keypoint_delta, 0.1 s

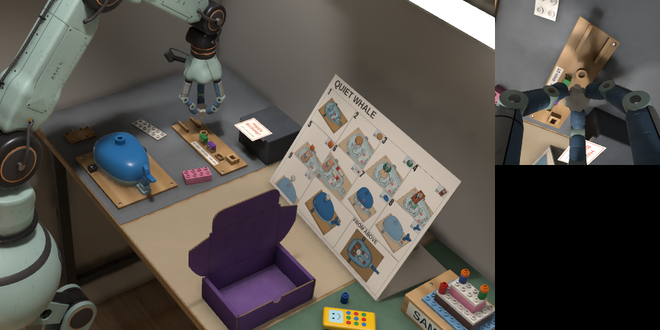R -41 1105 1623, 0 100 0, 81 0 58, 25, tips 0 -21 146, 17 9 146, -18 11 146. Base. Camera 1204, 4 62 78, 100 -6 0

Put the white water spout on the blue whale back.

R471463479512500508488500491t500515493i482490489m518489489
